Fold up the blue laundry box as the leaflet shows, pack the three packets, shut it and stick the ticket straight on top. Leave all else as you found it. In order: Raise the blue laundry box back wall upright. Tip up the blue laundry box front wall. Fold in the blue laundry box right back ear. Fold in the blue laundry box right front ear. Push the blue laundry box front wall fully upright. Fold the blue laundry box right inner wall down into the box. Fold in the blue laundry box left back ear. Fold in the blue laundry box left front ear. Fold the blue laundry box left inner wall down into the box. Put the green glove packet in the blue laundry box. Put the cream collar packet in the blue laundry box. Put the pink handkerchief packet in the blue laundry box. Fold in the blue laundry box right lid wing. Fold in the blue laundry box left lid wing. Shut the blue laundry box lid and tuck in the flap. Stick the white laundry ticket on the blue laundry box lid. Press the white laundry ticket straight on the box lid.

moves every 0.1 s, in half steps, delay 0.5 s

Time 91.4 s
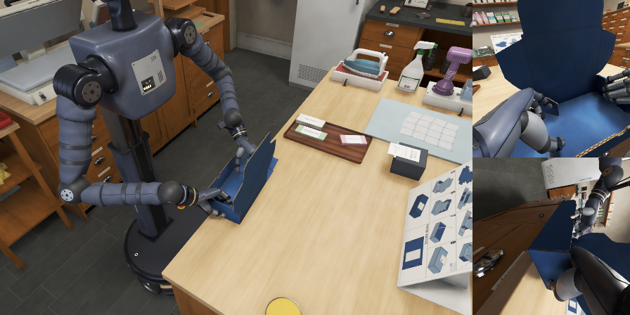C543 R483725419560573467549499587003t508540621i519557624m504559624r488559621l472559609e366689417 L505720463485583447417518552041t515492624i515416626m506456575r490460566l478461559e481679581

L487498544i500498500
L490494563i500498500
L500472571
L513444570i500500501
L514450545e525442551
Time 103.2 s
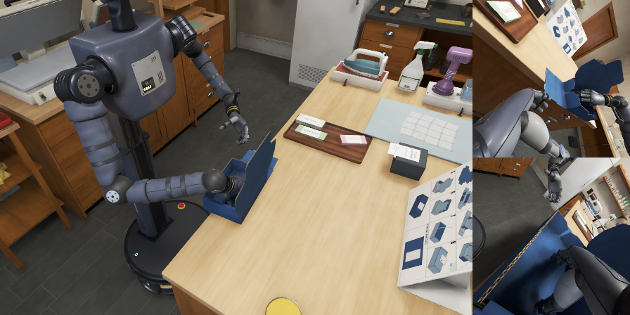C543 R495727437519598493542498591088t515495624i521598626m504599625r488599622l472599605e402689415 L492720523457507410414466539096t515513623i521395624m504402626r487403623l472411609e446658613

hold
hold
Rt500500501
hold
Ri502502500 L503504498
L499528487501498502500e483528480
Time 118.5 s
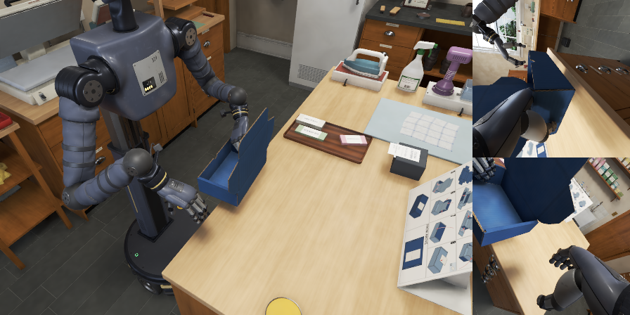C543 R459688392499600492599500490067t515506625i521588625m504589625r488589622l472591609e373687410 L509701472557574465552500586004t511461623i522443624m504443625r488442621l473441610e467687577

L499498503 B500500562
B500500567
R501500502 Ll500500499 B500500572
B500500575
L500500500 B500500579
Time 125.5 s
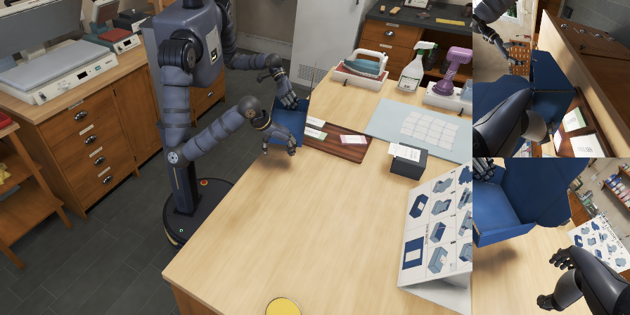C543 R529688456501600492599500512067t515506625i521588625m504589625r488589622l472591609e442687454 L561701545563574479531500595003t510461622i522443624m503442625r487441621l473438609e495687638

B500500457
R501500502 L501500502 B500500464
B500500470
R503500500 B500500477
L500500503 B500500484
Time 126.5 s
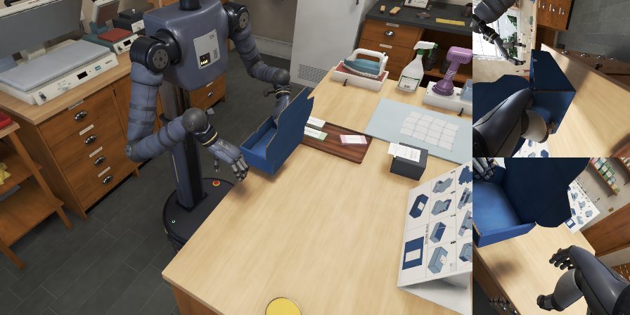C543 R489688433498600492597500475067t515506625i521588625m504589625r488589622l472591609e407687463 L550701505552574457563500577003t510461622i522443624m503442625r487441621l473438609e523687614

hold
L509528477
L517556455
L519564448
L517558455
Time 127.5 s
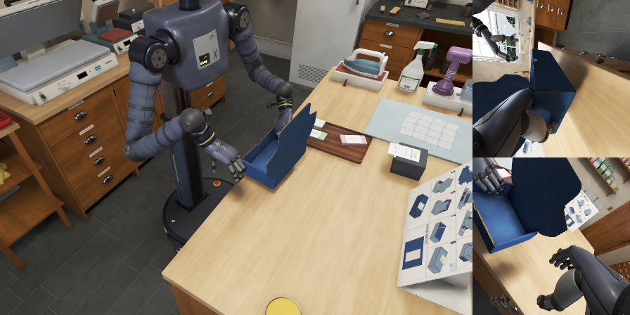C543 R488688433498600492597500475067t515506625i521588625m504589625r488589622l472591609e406687463 L553712495551575457564500577003t509461623i522444624m504442625r487441621l473438609e524689607

L498528501
L498520501
hold
hold
hold
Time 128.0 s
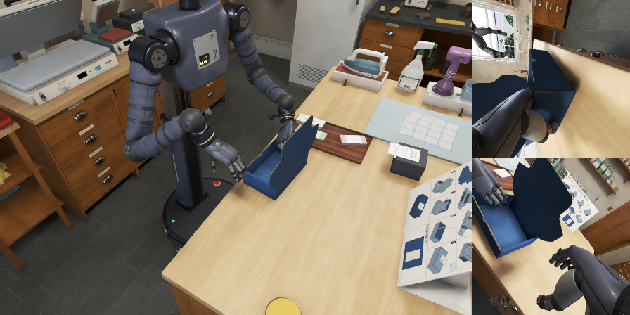C543 R488688433498600492597500475067t515506625i521588625m504589625r488589622l472591609e406687463 L555723491551574457564501577003t510461623i522443624m504442625r487442621l473438608e522691603

Lt505476490i499513494m500508496r501504499
L500502500t501492497i500504498m500503499r500501500
L499502498503498500500t500501500i500499500m500499500r500499500l500499500
L499500498t500502500i499498500m500498500r500498500l500498500
Lt500502500i500497500m500496500r500496500l500496500
L500498500t500503500i500496500m500496500r500495500l500495500
L500496500t503514501i500486501m500488501r500488500l500488501
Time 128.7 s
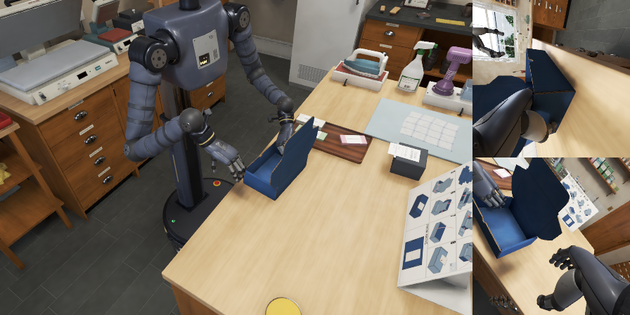C543 R488688433498600492597500475067t515506625i521588625m504589625r488589622l472591609e406687463 L555725491551574456564501577004t510462623i522443624m504443624r487442621l473438608e522691603

L497492500t504521501i500479501m500482500r500482500l499482501
L494472505505498506500t504525501i499475501m500477500r500477500l500479500
L491450508512498514500i499485500m500483500l500488500
L491434508515500518500t502510500i499493500r501490500
L492428506519500523500l500498500e537492464
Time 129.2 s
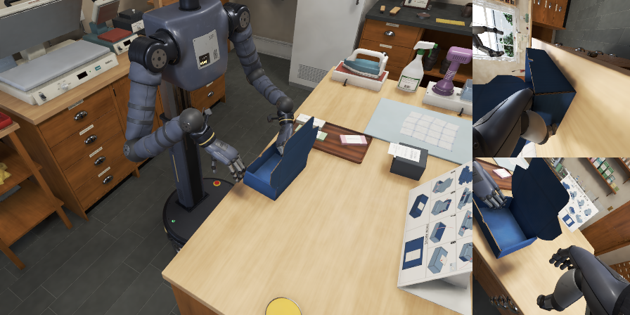C543 R488688433498600492597500475067t515506625i521588625m504589625r488589622l472591609e406687463 L554725491551575457564500577011t510465623i522440624m504439625r487439621l473435609e522691603

L494422505523500528500e546490449
L499422508526500531500t500498500r500502500l500501500e553484445
L524448535520498527500t500492500i500502500m500501500
L551478564515496521500t500498500m500502500
L564498579513494518500t500493500i500504500m500503500
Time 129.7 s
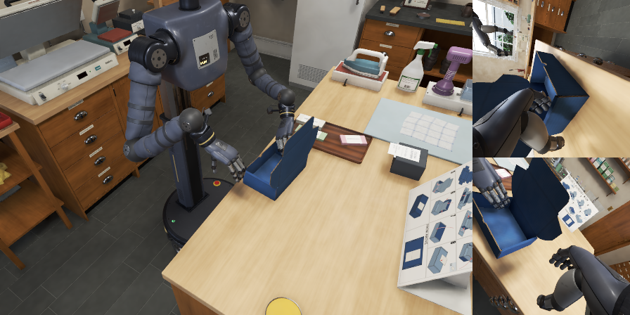C543 R487688433498600492597500475067t515506625i521588625m504589625r488589622l472591609e406687463 L552716492545581463563500578065t514493624i521413625m504413625r487413621l472412609e525691601

L565504581513494518500t500503500i500501500m500501500l499496499
L564514577513492518500e518482537
L562522571513492518500t500504500i500499500e514484530
L559536568514494520500l499497499e515484524
L558546566514494520500l499497499e514484520
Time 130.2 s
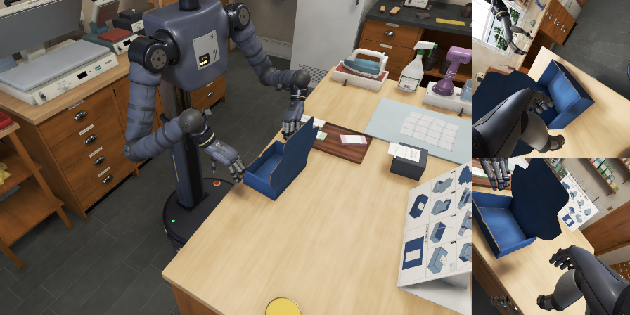C543 R487688432498600492597500475067t515506625i521588625m504589625r488589622l472591609e406687463 L556701501524595480562500578061t515489624i521414626m504413625r488414622l473416611e537686595

L557554565511494517500
L550556560509496511500
L531536537
hold
hold
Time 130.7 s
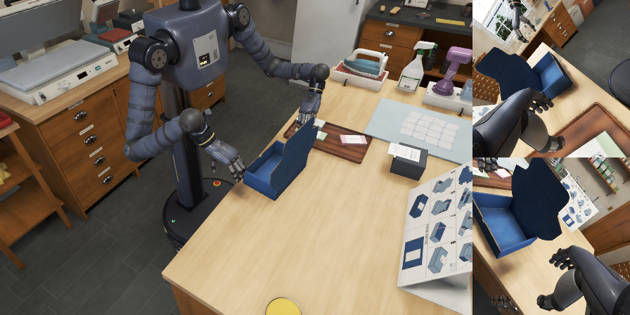C543 R487688433498600492597500475067t515506625i521588625m504589625r488589622l472591609e406687463 L572706521508599493557502582062t515492624i521415626m504415625r488414622l473413610e542681604

hold
hold
hold
hold
hold
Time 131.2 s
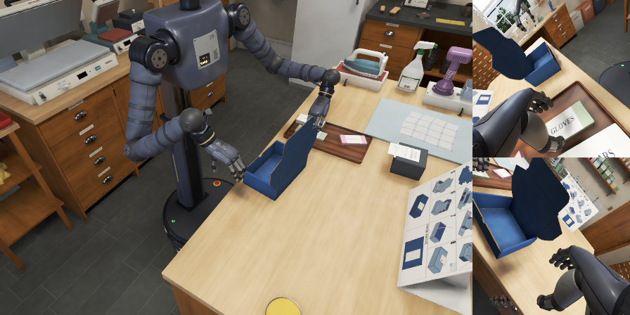C543 R488688433498600492597500475067t515506625i521588625m504589625r488589622l472591609e406687463 L582717534499600499554502584062t515492624i521415626m504415625r488414622l472412610e544678607

hold
L500522500502498499500
L502544499503498497500
L501542502
L501526502
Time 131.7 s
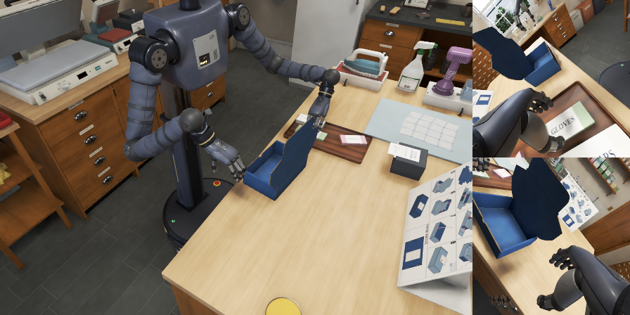C543 R488688433498600492597500475067t515506625i521588625m504589625r488589622l472591609e406687463 L582717533499600499554501584062t515492624i521415626m504415625r488414622l472412610e544678607

L500520500
L499516498
L500510500
L500504500
hold
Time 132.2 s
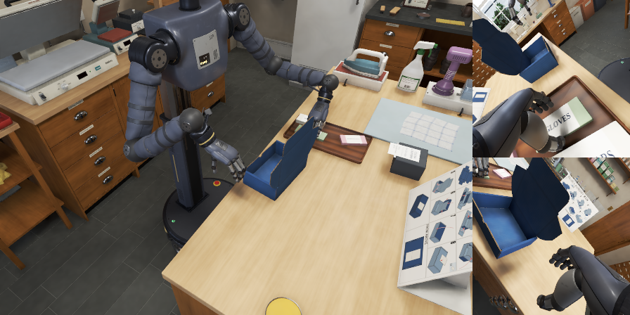C543 R488688433498600492597500475067t515506625i521588625m504589625r488589622l472591609e406687463 L582724533500600500553499585062t515492624i521415626m504415625r488414622l472412610e543679607

hold
Lt500495500i500505500m500505500r500505500l500502500
Ll500502500
Lm500505500r500505500l500501499
Lt500496500i500505500m500505500r500505500l499498499
Lt500501500m500501500r500505500l499497498
Li500505500m500499500r500501500l499494498
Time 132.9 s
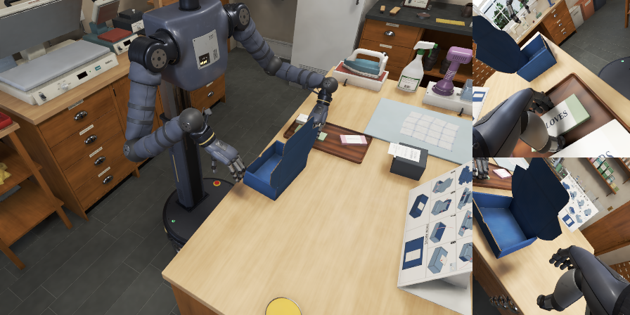C543 R487688433498600492597500475067t515506625i521588625m504589625r488589622l472591609e406687463 L582726533500600500553500585062t515492624i521415626m504415625r488414622l472412610e542680606

Li500505500m500499500r500499500l499492498
hold
Li500502500
Lt500494500i500503500m500501500r500501500
Lt500488499i500505499m500503499
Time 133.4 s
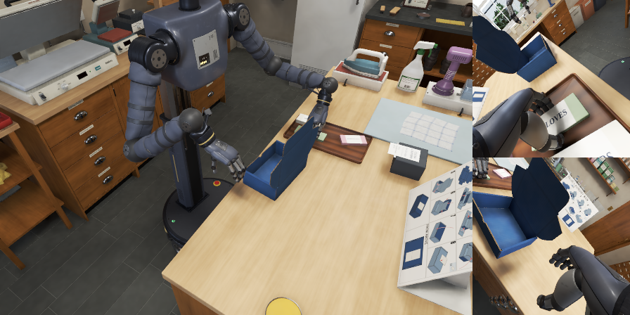C543 R487688433498600492597500475067t515506625i521588625m504589625r488589622l472591609e406687463 L582726533500600500553500585054t515489625i521419626m504420625r488421622l473418611e542680606

Lt501484498i500508499m500504499r500502500
Li500509499
Li500511499m500505500r500503500
hold
hold
hold
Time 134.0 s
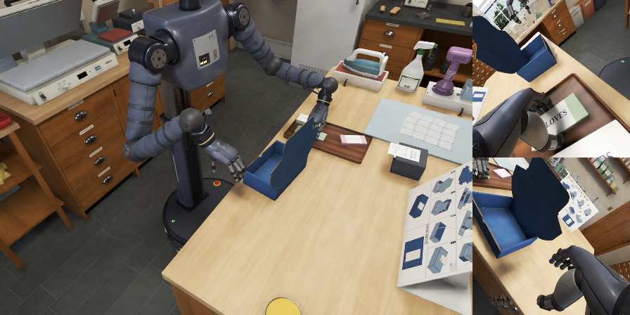C543 R487688433498600492597500475067t515506625i521588625m504589625r488589622l472591609e406687463 L582726533500600500553500585052t515487624i521420625m504420625r488420622l472410609e542680606

hold
L501478502
L499452498503496500500
L487436482500474500500t499486498i500509499r500503499
L472436466500450500500e471516509
L465440459500436500500e460524502
L464444457500434500500e462526492
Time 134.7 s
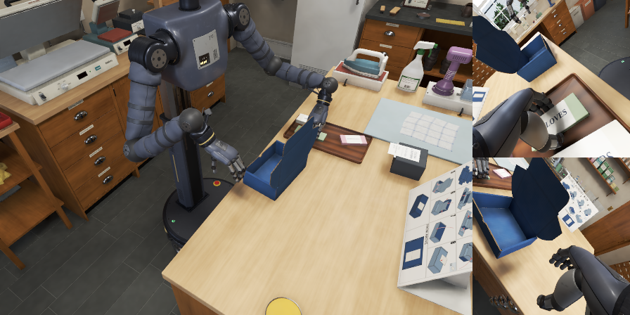C543 R487688433498600492597500475067t515506625i521588625m504589625r488589622l472591609e406687463 L582726533500600500553500585051t516487624i521421625m504421625r487421622l472410609e542680606

L467456457500436500500e463528484
L467468457500436500500e458530472
L464478454500434500500
L460486450501436502500
L456490441500448500500
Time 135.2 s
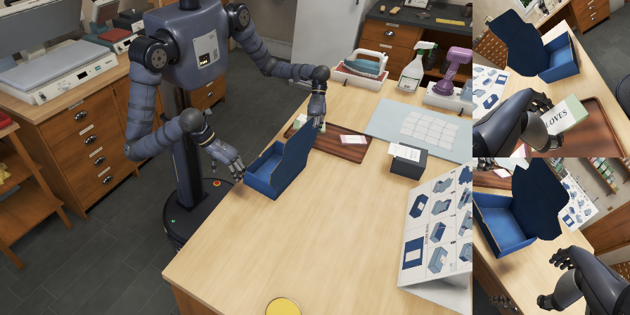C543 R487688433498600492597500475067t515506625i521588625m504589625r488589622l472591609e406687463 L577710526500600501519499598051t515487624i521422625m504421625r487422621l472410609e538682608

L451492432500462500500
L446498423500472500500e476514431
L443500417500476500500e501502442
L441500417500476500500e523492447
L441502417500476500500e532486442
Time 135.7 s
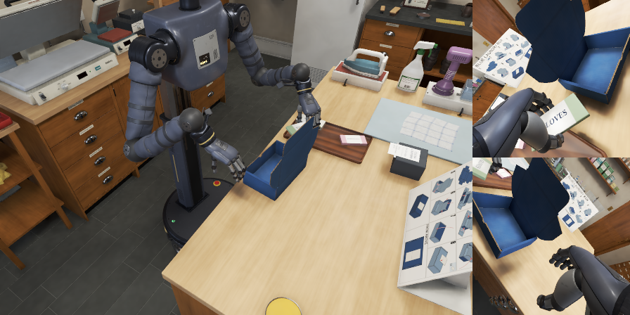C543 R488688433498600492597500475067t515506625i521588625m504589625r488589622l472591609e406687463 L567703514499600501461499592051t515487624i521422625m504421625r487422621l472410609e527690599

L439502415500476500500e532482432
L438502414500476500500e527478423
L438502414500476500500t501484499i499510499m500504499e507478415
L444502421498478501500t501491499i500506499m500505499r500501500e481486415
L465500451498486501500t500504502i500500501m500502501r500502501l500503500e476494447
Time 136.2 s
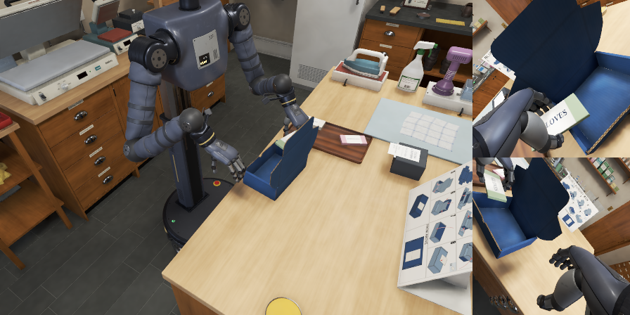C543 R488688433498600492597500475067t515506625i521588625m504589625r488589622l472591609e406687463 L551703492499600501438499579051t515487624i521422625m504421625r487422621l472410609e524693582

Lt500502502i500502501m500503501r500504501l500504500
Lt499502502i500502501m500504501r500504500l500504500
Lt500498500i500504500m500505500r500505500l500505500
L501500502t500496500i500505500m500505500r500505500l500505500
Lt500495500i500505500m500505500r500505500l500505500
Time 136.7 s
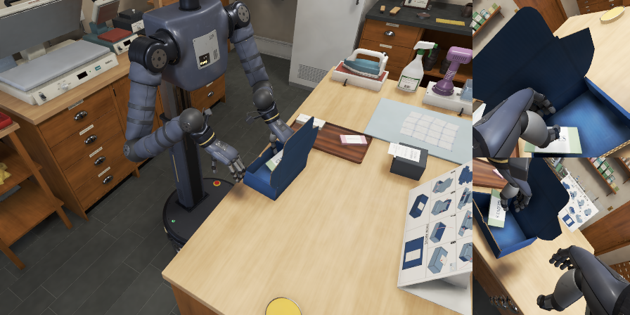C543 R488688433498600492597500475067t515506625i521588625m504589625r488589622l472591609e406687463 L536703470499600501423499564026t516470623i521433624m504427624r487424621l472410609e527688561

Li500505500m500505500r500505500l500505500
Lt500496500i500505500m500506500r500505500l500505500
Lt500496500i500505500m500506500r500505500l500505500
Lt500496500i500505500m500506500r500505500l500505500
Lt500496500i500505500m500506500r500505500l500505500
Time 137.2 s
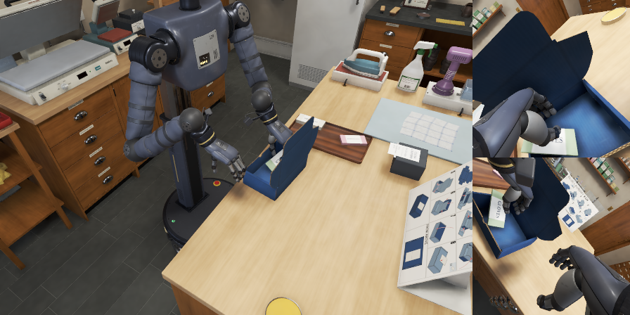C543 R488688433498600492597500475067t515506625i521588625m504589625r488589622l472591609e406687463 L536703470499600500423499563022t515472624i521436625m504433625r488431622l473418609e526687559

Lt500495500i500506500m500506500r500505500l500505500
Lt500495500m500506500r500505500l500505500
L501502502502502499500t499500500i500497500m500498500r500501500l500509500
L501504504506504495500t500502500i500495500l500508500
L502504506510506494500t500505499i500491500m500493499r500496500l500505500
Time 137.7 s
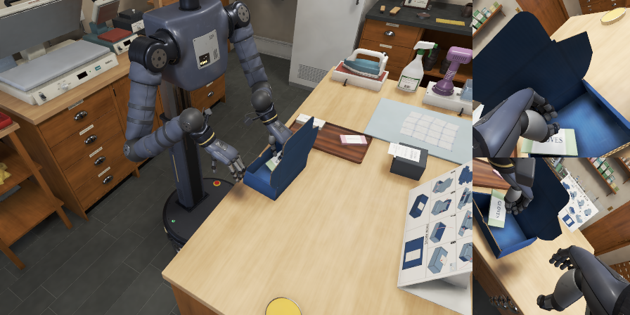C543 R488688433498600492597500475067t515506625i521588625m504589625r488589622l472591609e406687463 L535703470499600500423499563008t515465625i521444626m504442626r488439622l472426609e526687559

L502506506510508494500t500504500i500495500m500496500
L502506506510510494500t500505500i500494500m500495500r500495500l500497500
L502506506510508494500t500504500r500496500
L502506506510508494500t500506500i500495500m500495500r500494500l500495500
L501506507510508494500t500504500r500496500
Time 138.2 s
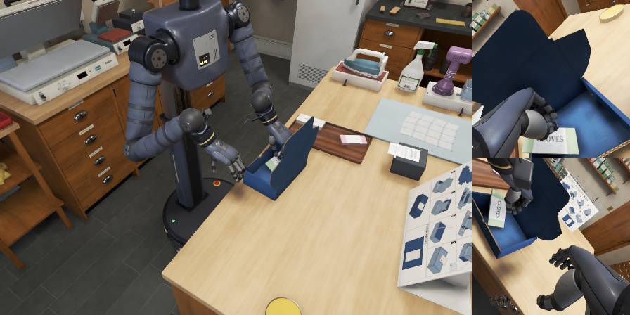C543 R488688433498600492597500475067t515506625i521588625m504589625r488589622l472591609e406687463 L536704470501600504424499565004t515463625i521444626m504443626r488443622l472437609e526687558

L501506507510508494500t500506500i500495500m500495500r500495500l500495500
L502506506508508494500t500504500m500496500
L502506506510508494500t500505500i500494500m500494500r500495500l500495500
L502506506510508494500i500496500m500496500
L502506506510508494500t500505500i500495500m500495500r500495500l500495500
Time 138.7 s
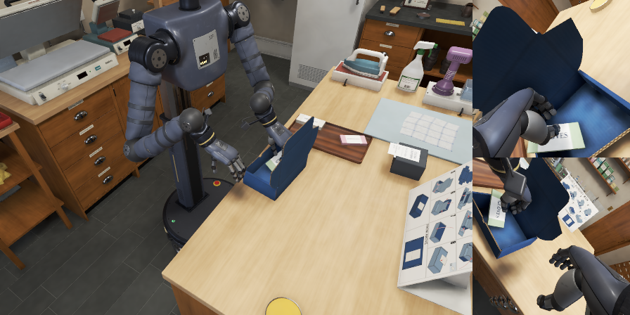C543 R488688433498600492597500475067t515506625i521588625m504589625r488589622l472591609e406687463 L537705472508599513429496571019t515470624i521436626m504436625r488435622l472433609e528686557

L504506507510508494500t500504500r500496500
L502506506510508494500t500506500i500495500m500495500r500495500l500495500
L501508507509508492500r500496500l500496500
L501508507509508492500t500506500i500494500m500494500r500495500l500494500
L501506507510508494500m500496500r500496500l500496500
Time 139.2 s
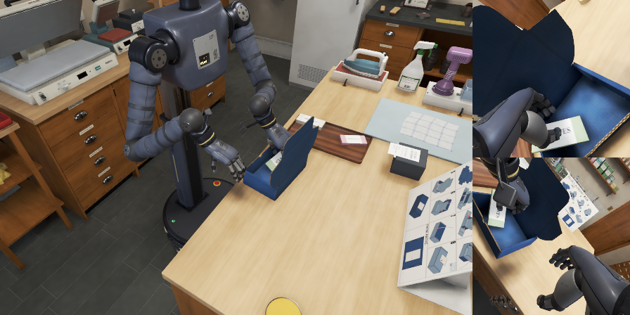C543 R488688433498600492597500475067t515506625i521588625m504589625r488589622l472591609e406687463 L537707474515597521434493575032t515476624i521429626m504429625r488429622l472427609e530685557

L502506506509508495500t500506500i500495500m500495500r500495500l500495500
L502506506509508495500r500496500
L502506506510508494500t500505500i500495500m500495500r500495500l501497500
L501506507510508494500r500496500l500497500
L501508507510508494500t501505500i500494500m500494500r500495500l501497500
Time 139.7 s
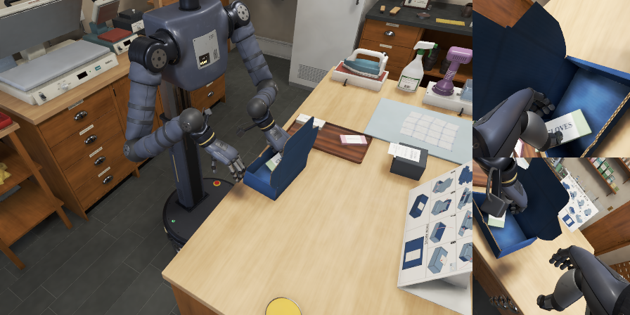C543 R488688433498600492597500475067t515506625i521588625m504589625r488589622l472591609e406687463 L538709476523593529440490579047t515484624i521422626m504422625r487422622l472419609e532684557

L501508507510508494500m500496500r500496500
L501504504509506495500
L501502502l499498500
Lt500501500
hold
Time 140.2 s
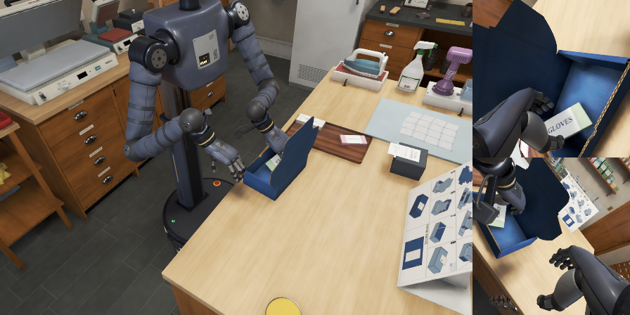C543 R488688433498600492597500475067t515506625i521588625m504589625r488589622l472591609e406687463 L539710478530588536445486582060t514491624i521416626m504416625r487415622l472413609e533683556

hold
L504512507497502500500
L507522515496502498500
L508524516
L509518511
L508516506
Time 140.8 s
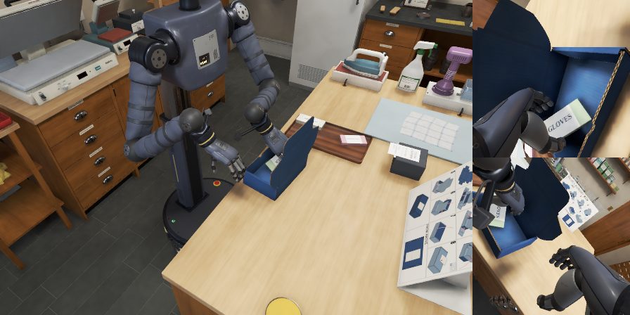C543 R488688433498600492597500475067t515506625i521588625m504589625r488589622l472591609e406687463 L539711479534586539447483583067t515494624i521412626m504412625r487412622l472410609e533682555

L505516506
L502510506
hold
L500500500
hold
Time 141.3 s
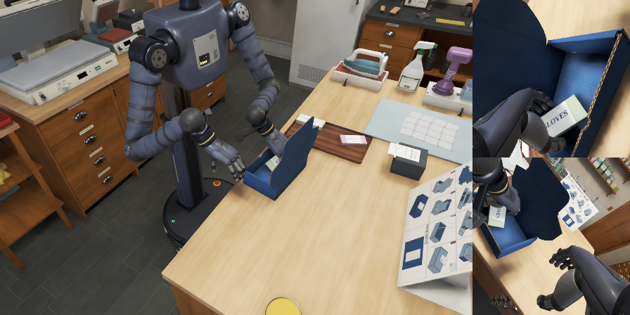C543 R488688433498600492597500475067t515506625i521588625m504589625r488589622l472591609e406687463 L541716482535586537448485584067t515494624i521412626m504412625r487412622l472410609e534684560

Lt500495500i500503500m500504500r500504500l501504500
Lm500505500r500505500l501505500
Lt500495500i500503500m500505500r500505500l500505500
Lt500495500i500504500m500505500r500505500l500505500
Lm500505500r500505500l500505500
Lt500496500i500504500m500505500r500505500l500505500
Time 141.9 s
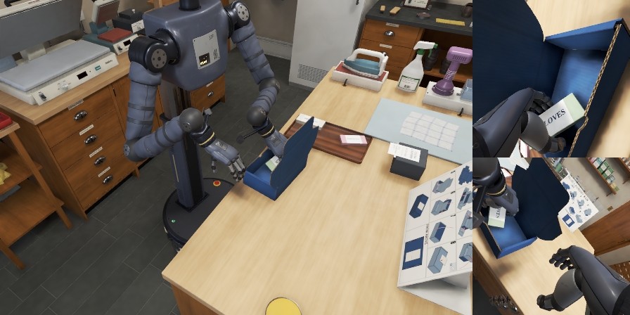C543 R488688433498600492597500475067t515506625i521588625m504589625r488589622l472591609e406687463 L542718483535586537448485584067t515494624i521412626m504412625r487412622l472410609e534684562

Lt500501500i500504500m500500499r500505500l500505500
Li500505500m500499500r500500499l500505500
Li500505500r500499500l500505500
Lt499497500i500501500m500501500r500501500l499500500
Lt500489499i500503499m500503499r500501500l500499500
